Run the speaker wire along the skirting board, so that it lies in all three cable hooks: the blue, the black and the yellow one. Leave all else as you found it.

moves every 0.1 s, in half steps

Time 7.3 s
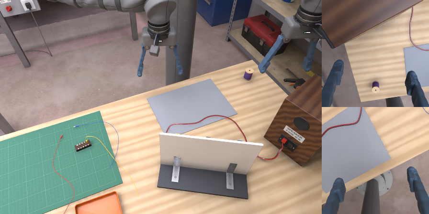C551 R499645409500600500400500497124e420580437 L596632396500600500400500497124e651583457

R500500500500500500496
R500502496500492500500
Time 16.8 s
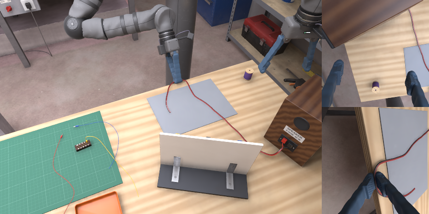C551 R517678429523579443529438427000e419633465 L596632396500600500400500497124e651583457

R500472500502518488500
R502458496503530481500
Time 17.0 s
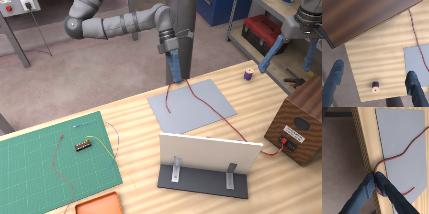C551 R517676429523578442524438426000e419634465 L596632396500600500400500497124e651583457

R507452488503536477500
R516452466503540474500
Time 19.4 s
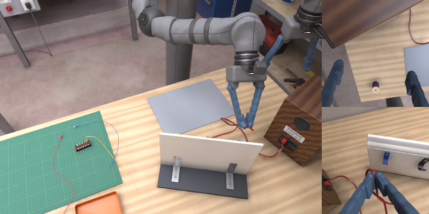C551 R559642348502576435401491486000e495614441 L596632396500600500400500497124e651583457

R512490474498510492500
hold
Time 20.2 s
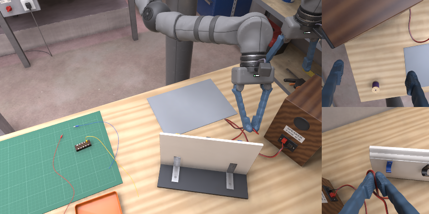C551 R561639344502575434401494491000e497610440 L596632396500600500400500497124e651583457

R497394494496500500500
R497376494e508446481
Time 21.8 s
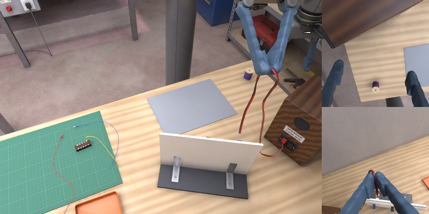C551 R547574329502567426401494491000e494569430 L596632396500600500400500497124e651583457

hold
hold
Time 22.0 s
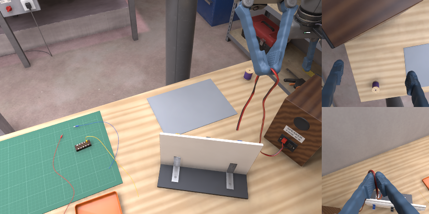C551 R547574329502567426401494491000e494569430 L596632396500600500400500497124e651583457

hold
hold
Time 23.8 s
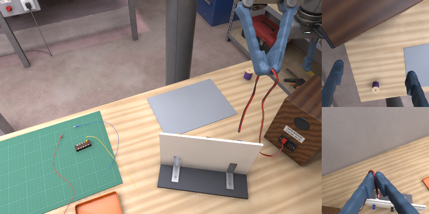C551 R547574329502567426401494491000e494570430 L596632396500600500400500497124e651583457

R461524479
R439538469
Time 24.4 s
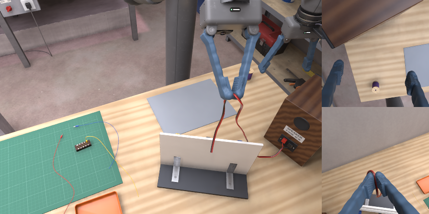C551 R531584324502567426401494491000e483579427 L596632396500600500400500497124e651583457

R422556519504500500500
R424556532506500501500
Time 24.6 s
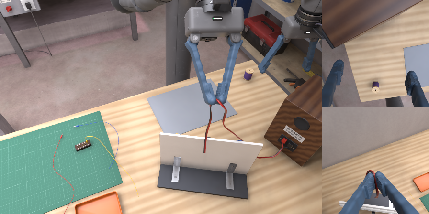C551 R524589325502568427401494491000e476585427 L596632396500600500400500497124e651583457

R424552540506500501500
R426552544506500501500
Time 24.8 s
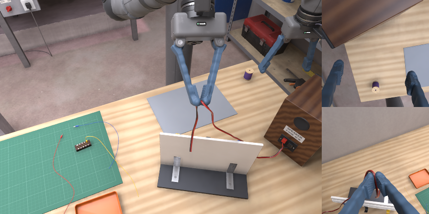C551 R518593329502569428401494491000e470592427 L596632396500600500400500497124e651583457

R425556541507500499500
R426560535509500500500
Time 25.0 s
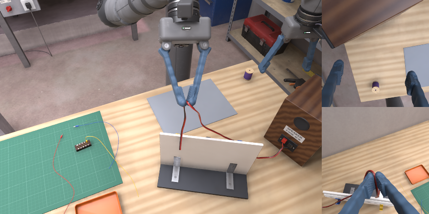C551 R512598332503570429401494491000e464598429 L596632396500600500400500497124e651583457

R426564528509500500500
R429568523509502500500
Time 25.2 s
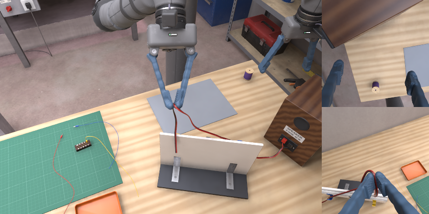C551 R505603334502572431401494491000e459603430 L596632396500600500400500497124e651583457

R432572520509502500500
R439576524509500500500e445546527
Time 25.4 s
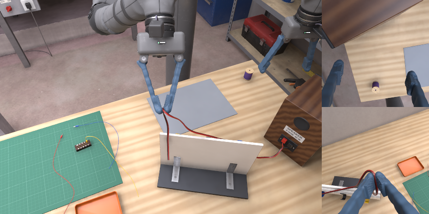C551 R500609336502574432401495491000e455607432 L596632396500600500400500497124e651583457

R444574529508500502500
R454568539508500502500
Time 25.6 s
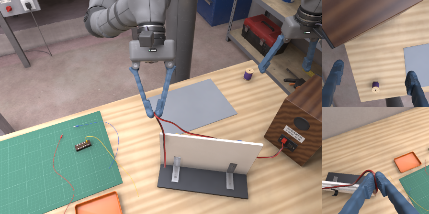C551 R495616338502575434401494491000e450611435 L596632396500600500400500497124e651583457

R467558544
R482538533504500500500
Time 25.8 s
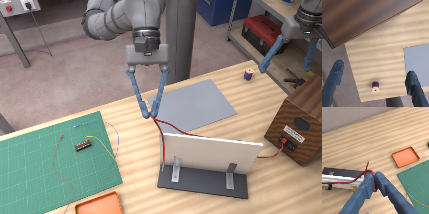C551 R493620342502576435401494491000e446615437 L596632396500600500400500497124e651583457

hold
hold
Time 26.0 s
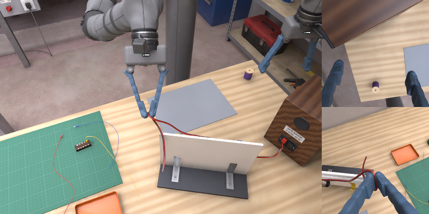C551 R492622343502576435401494490000e445617439 L596632396500600500400500497124e651583457

hold
hold
hold
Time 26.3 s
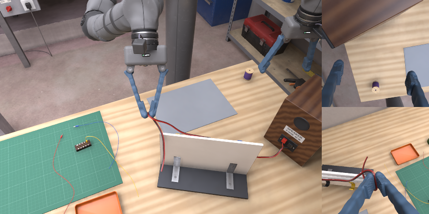C551 R492622343502576436401494490000e445617439 L596632396500600500400500497124e651583457

hold
hold
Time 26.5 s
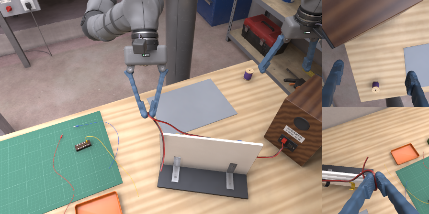C551 R492622343502577436401494491000e445617439 L596632396500600500400500497124e651583457

hold
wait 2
R487514511
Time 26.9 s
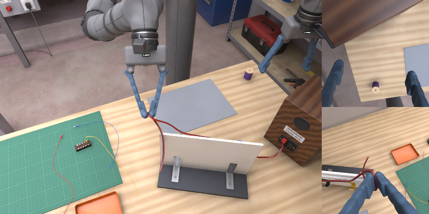C551 R492622344502577436401494490000e445617439 L596632396500600500400500497124e651583457

R476530523
R466552525
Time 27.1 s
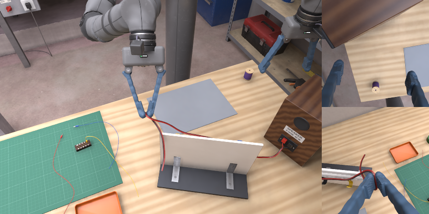C551 R490625346502576436401494491000e443619440 L596632396500600500400500497124e651583457

R466564520
R470576513
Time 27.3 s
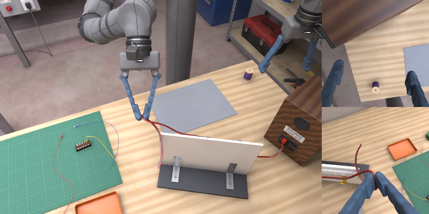C551 R487630347502576436401494491000e440622443 L596632396500600500400500497124e651583457

R475580509
R482584504
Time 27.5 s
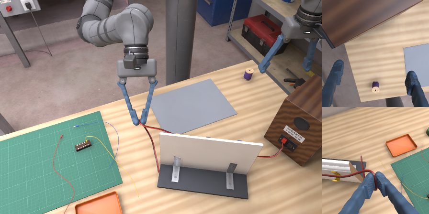C551 R485637348502576436401494491000e437625446 L596632396500600500400500497124e651583457

R490584501
R498586499
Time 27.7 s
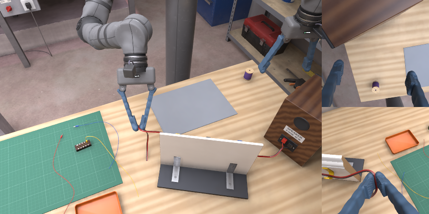C551 R484644348502577436401494491000e436628449 L596632396500600500400500497124e651583457

R505586498
R510580499
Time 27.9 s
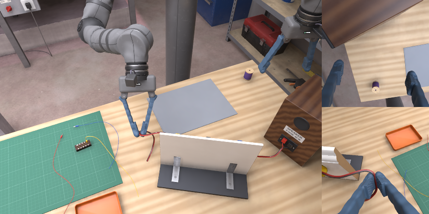C551 R485651348502577436401494491000e436630451 L596632396500600500400500497124e651583457

R514570499
R510548499
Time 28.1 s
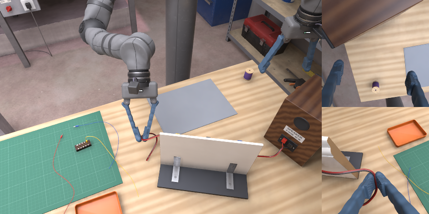C551 R486657347502577436401494491000e437632452 L596632396500600500400500497124e651583457

hold
hold
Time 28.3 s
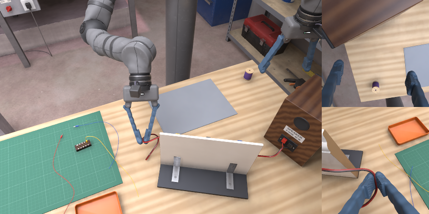C551 R486659347502577436401494491000e437633453 L596632396500600500400500497124e651583457

hold
hold
R511520501
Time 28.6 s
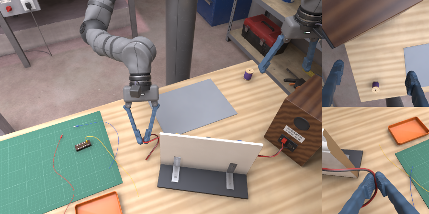C551 R486659347502577436401494491000e437633453 L596632396500600500400500497124e651583457

R519538503
R523550503
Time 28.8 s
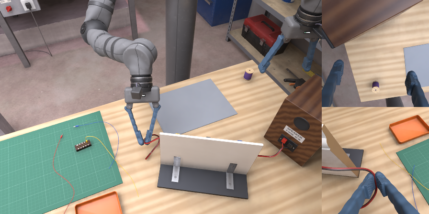C551 R487661348502577436401494491000e438634454 L596632396500600500400500497124e651583457

R520546502500500500516
R512532502
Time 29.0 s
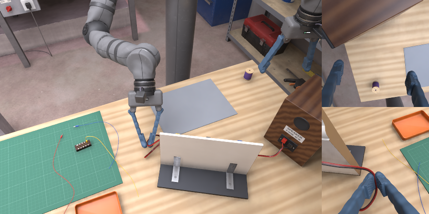C551 R489666348502577436401494491000e439635454 L596632396500600500400500497124e651583457

R506516501
hold
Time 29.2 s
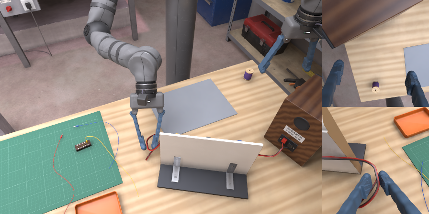C551 R490667348502577436401494491016e440636455 L596632396500600500400500497124e651583457

R501500503500500500507
R504490518e491500504
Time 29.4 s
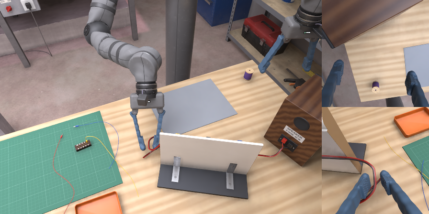C551 R490668348502577436401494491023e440636455 L596632396500600500400500497124e651583457

R507476533500500500510
R517460548
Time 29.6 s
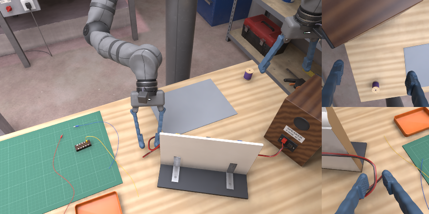C551 R491666350502576436401494491033e439636455 L596632396500600500400500497124e651583457

R529446552500500500510
R547428548
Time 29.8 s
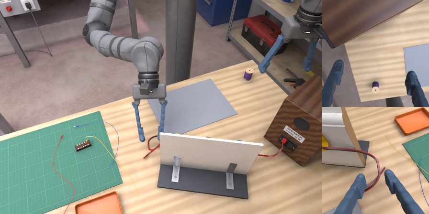C551 R492662355502576435401494490043e438637456 L596632396500600500400500497124e651583457

R562414541498500499510
R574402536497500501500
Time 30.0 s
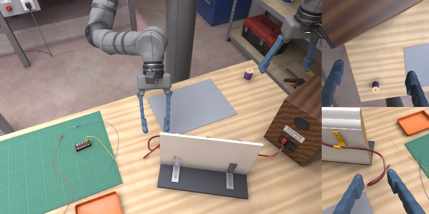C551 R497655358502576435401495490053e441637456 L596632396500600500400500497124e651583457

R580398532497500501510
R581396530e582484462
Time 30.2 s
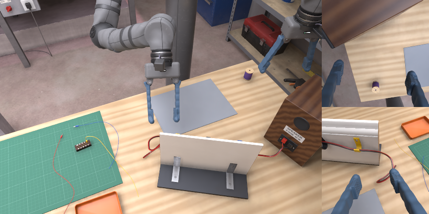C551 R503647361502575434401495490063e447637453 L596632396500600500400500497124e651583457

R580398529497500501507
R572406527
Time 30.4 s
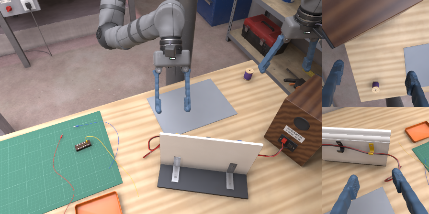C551 R510638364502575434401494490070e454635450 L596632396500600500400500497124e651583457

R563418523497502501500
R542446516
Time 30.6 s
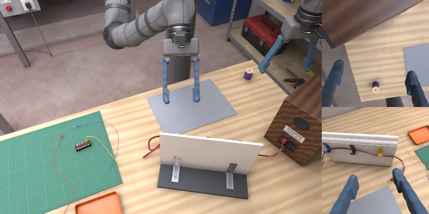C551 R516631366502575433401494491070e461634448 L596632396500600500400500497124e651583457

R523472508
R507492504500500500500
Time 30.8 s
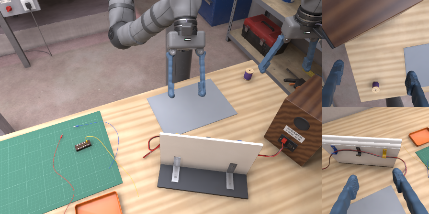C551 R518628367502574433401494491070e465633447 L596632396500600500400500497124e651583457

R502498501
hold
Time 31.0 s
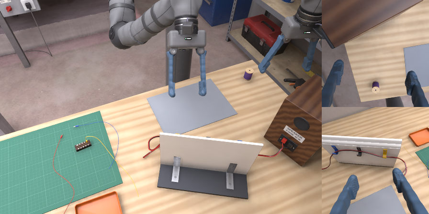C551 R518628367502574433401494491070e465633447 L596632396500600500400500497124e651583457

hold
R521510477500500500483
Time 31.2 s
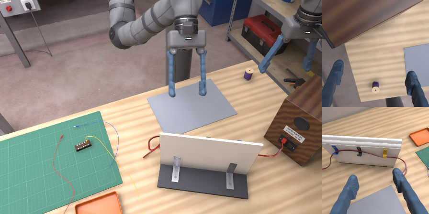C551 R519628367502574433401494491070e465633447 L596632396500600500400500497124e651583457

R543520455500500500463
R562530431502500501500
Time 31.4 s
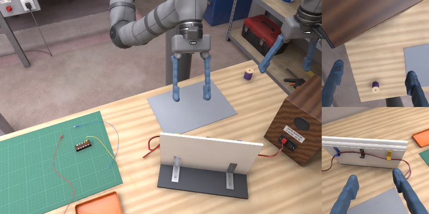C551 R523630363501575433401494491070e466631446 L596632396500600500400500497124e651583457

R570532422503500499460
R574534417e539442462
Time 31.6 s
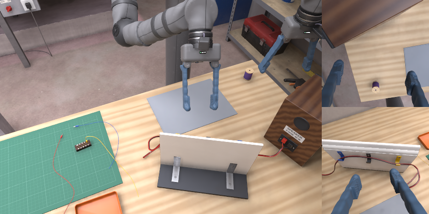C551 R529632356501576434401494491046e470627443 L596632396500600500400500497124e651583457

R575534416498498499460
R565536422498498499468
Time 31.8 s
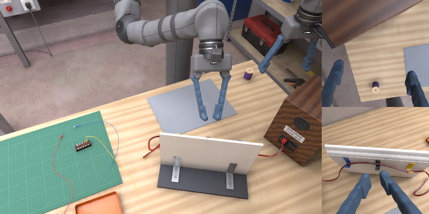C551 R535635349501576435401494491013e474622440 L596632396500600500400500497124e651583457

R552538428
R533540443
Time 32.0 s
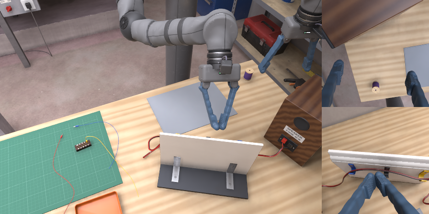C551 R539639343501576435401494491000e478617438 L596632396500600500400500497124e651583457

R515542456
R504546475
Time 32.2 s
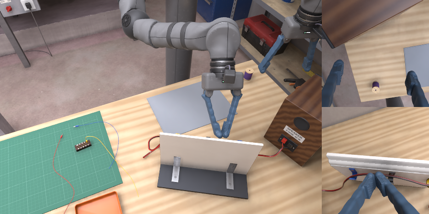C551 R540642340501576435401494491000e480615437 L596632396500600500400500497124e651583457

R499552488
R498552495
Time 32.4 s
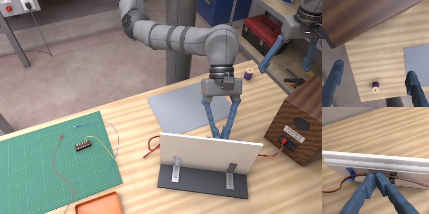C551 R541646339502575434401494491000e480616437 L596632396500600500400500497124e651583457

R499544497
R498532499
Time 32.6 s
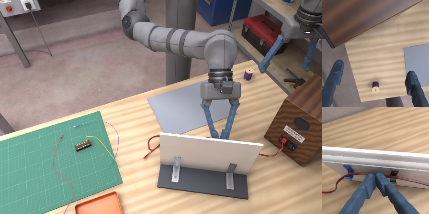C551 R541649339502575434401494491000e480617438 L596632396500600500400500497124e651583457

R499516502500500500510
R499490518500500500507
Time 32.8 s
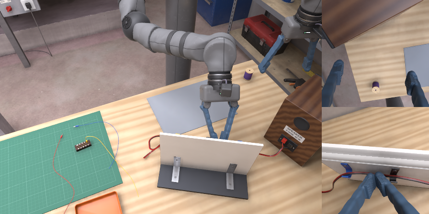C551 R540651339502575434401494491000e479618438 L596632396500600500400500497124e651583457

R502460538500500500526e486510504
R496438554
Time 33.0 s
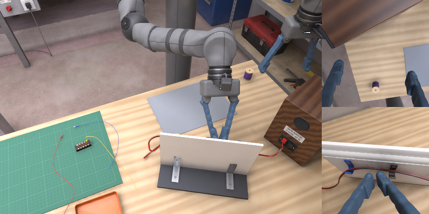C551 R540647343502575434401494490004e478619439 L596632396500600500400500497124e651583457

R489424562500500500540
R481418565500500500540
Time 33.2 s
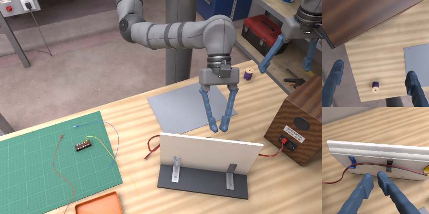C551 R539641348502575434401494490020e477621439 L596632396500600500400500497124e651583457

R476416565500500500540
R477420560502502501537
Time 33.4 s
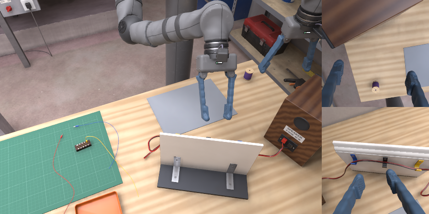C551 R537634354503575434401495490044e476623441 L596632396500600500400500497124e651583457

R478428554502502501500
R485450535e509504505
